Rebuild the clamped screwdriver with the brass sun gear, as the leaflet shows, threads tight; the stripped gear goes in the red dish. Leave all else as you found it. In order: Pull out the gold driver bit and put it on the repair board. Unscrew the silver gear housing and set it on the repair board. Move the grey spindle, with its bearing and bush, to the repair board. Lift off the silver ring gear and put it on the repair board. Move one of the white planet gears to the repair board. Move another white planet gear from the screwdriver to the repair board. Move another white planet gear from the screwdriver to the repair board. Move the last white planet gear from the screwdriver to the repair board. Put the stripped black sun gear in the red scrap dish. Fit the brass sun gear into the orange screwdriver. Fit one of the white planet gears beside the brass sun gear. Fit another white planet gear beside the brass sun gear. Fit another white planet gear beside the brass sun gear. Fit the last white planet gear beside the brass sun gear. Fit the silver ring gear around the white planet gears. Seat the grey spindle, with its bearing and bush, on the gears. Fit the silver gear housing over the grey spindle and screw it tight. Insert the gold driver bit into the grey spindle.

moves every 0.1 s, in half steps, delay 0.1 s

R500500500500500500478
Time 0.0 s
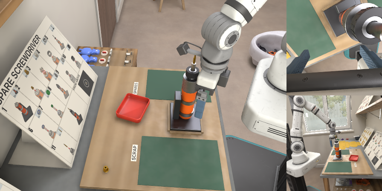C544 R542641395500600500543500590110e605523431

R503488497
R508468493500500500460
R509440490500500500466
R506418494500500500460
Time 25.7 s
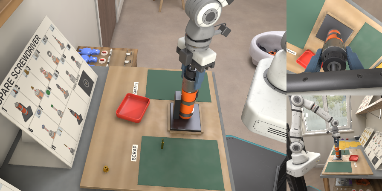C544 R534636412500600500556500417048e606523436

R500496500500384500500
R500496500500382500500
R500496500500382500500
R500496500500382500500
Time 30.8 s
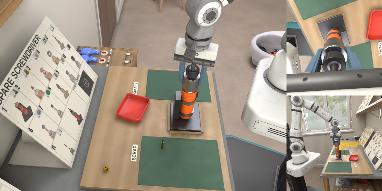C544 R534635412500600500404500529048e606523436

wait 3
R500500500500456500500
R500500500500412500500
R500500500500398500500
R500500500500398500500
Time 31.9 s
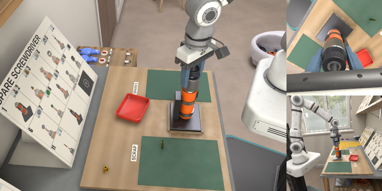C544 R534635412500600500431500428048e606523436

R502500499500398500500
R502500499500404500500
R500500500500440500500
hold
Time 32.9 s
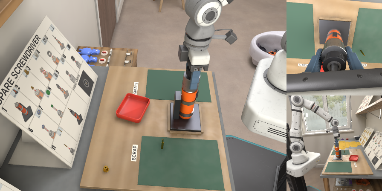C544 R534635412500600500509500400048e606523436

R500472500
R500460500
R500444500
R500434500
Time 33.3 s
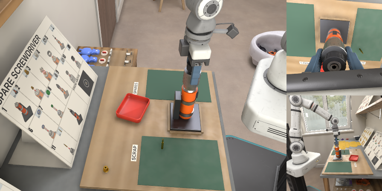C544 R534629412500600500509500400048e609522437

R500422500
R501418497499502498500
R498436484499516498500
R496464463500536500500
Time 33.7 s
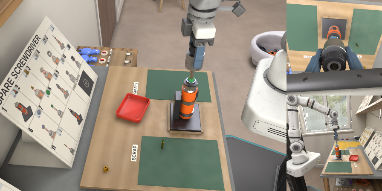C544 R534613412500600500508500400048e616521439

R491490439500562500500
R490506423500582500500
R491526425500592500500
R492540435500596500500
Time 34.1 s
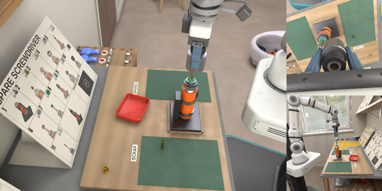C544 R532609400500600500465500406048e612521436

R494550447498596501500
R496556457498596501500
R496558465500598500500
R496560472500598500500
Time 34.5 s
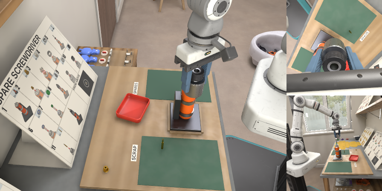C544 R530620388500600500412500453048e604524430

R498562477500596500500
R500564481500596500500
R498564484500596500500
R497566486498596501500
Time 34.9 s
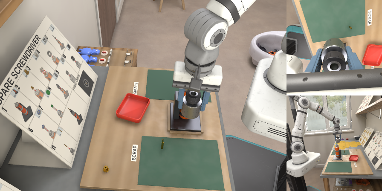C544 R530634382500600501403500524048e597527424

R499570490498596501500
R499574490500596500500
R499578492500596500500
R500582494500594500500
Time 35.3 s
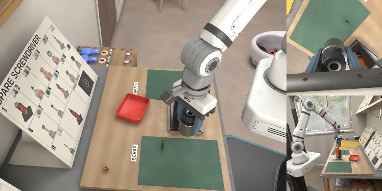C544 R529649379500600500444500583048e589531418

R501578497500582500500
R499570498500564500500
R500550500498536501500
R501532502
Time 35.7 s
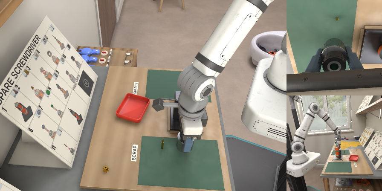C544 R529667378500600501502499600048e580538412

R503518501
R500510500
hold
hold
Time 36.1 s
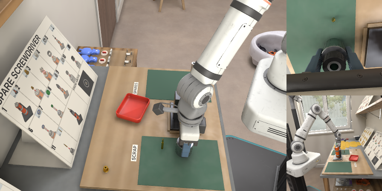C544 R529672378500600500507500600048e578540410

R500504500500500500514
hold
hold
hold
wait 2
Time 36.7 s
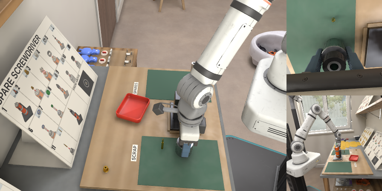C544 R529672378500600500507500600053e578540410

hold
hold
hold
hold
R500486500
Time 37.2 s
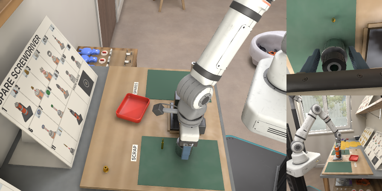C544 R529672378500600500507500600062e577540410

R500472500
R500462500
R500456500
R500448500
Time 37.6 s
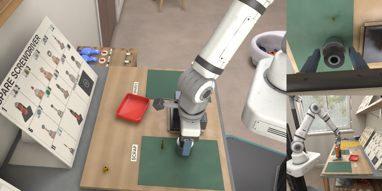C544 R529666378500600500507500600062e580538412

R500436500500500500492
R501420504
R501406508500500500483
R502398518
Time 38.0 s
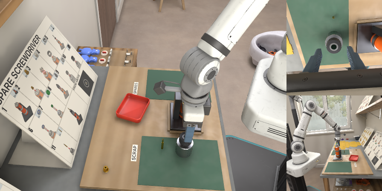C544 R529650379499600500507500600049e588532417

R504398528501500497492
R506400540
R506406553500500500491
R509416567
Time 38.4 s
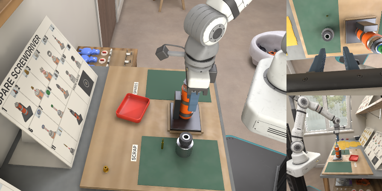C544 R530628386500600500507500600033e599526426

R510426577
R511444585
R512462587
R507488569
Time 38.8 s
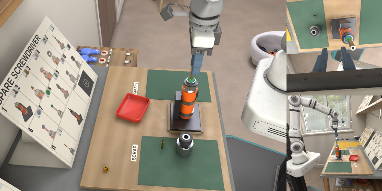C544 R533613404500600499507501600028e612522436

R505516545
R501544521
R500562506
R500560500
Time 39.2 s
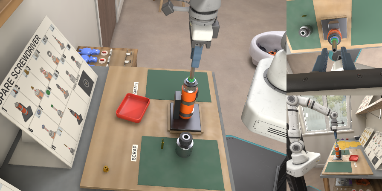C544 R534619412500600500507500600028e615521439

R500546500
R501530502
R500518500
hold
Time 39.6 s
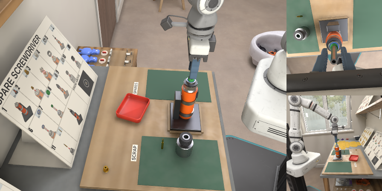C544 R534628412500600500507500600028e610522437

hold
R500500500500500500472
R500500500
hold
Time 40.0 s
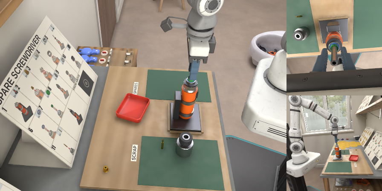C544 R534628412500600500507500600026e610522437

hold
hold
hold
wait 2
R500490500
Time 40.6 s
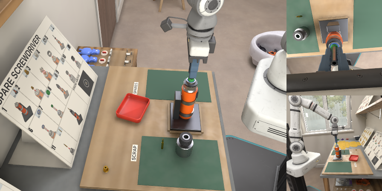C544 R534628412500600500507500600012e610522437

R501482497
R507476489
R512478475
R523490452
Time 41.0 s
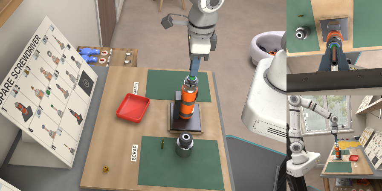C544 R535625411500600500507500600012e611522438

R531508432
R537528424
R537544424
R533558431
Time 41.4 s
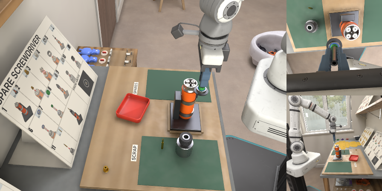C544 R541627398500600501507499600012e612522435

R529568439
R524578449
R521586459
R515590469
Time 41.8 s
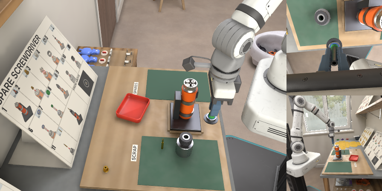C544 R547641384500600501507500600012e605524426

R510590480
R506580487
R502566495
R502548499
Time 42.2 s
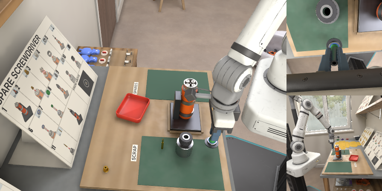C544 R549660378500600500507500600012e595530416

R501532502
R501518502
R500510500
hold
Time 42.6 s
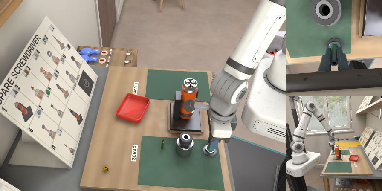C544 R549669378500600500507500600012e590533412

hold
R500504500500500500516
hold
hold
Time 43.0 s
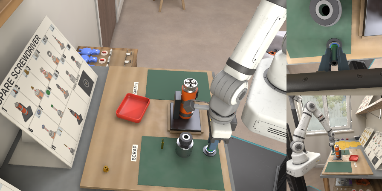C544 R549669378500600500507500600013e590533412

hold
hold
hold
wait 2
R500480500
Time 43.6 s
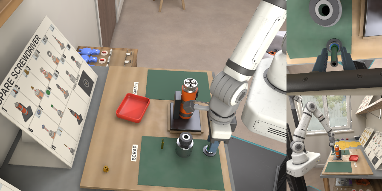C544 R549669378500600500507500600028e590533411

R500460500
R500442500
R499430503500500500509
R495416510
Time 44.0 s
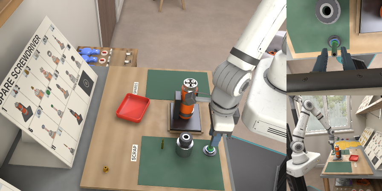C544 R549660378500600500507500600028e594530415

R491406522502500499519
R482408540
R472420559500500500513
R463436575
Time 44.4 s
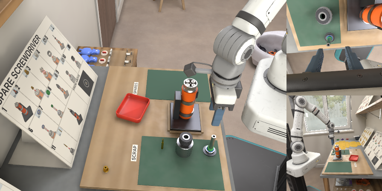C544 R546640385500600500507500600051e605524426

R460450584
R457468589
R458484587
R467504569
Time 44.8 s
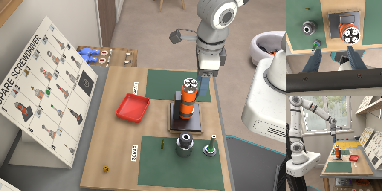C544 R538630404500600500507501600056e610522435

R478520546
R488534521
R496538506
R500528500
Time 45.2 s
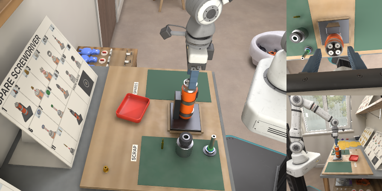C544 R534635412500600500507500600056e607523436

R502516499
R500506500500500500500
R500502500
hold
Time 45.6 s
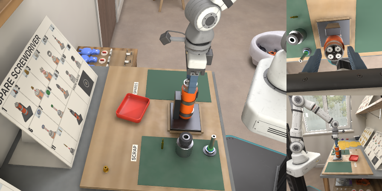C544 R534638412500600500507500600056e604523435

R500500500500500500460
R500500500500500500460
R500500500500500500460
R500498500500500500460
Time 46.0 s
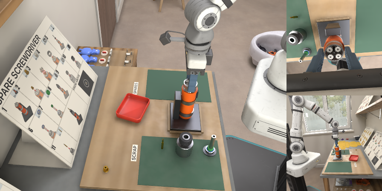C544 R534638412500600500507500600041e604523435

R500498500500500500490
R500500500500500500490
R500500500500500500490
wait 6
R500482500
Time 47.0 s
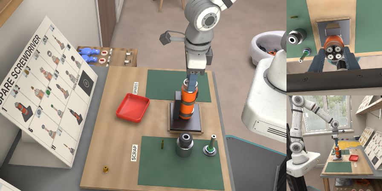C544 R534638412500600500507500600040e604523435

R501464502
R499460515
R497468533
R494486561
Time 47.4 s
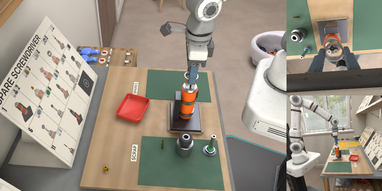C544 R534632414500600500507500600040e608522437

R491506584
R489528595
R490542597
R491554594
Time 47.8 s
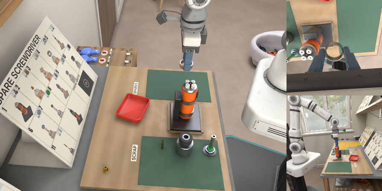C544 R532634432500600499507500600040e608522441

R491564590
R490574580
R491582571
R493590560
